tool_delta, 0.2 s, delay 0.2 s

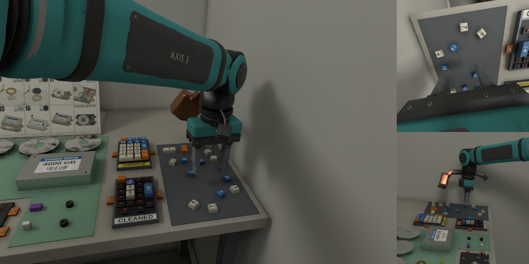R 49 330 483, -1 100 0, -94 -1 -34, 56. Camera 379, 3 45 89, 100 -7 0

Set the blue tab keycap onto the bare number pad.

R501465530501500497500
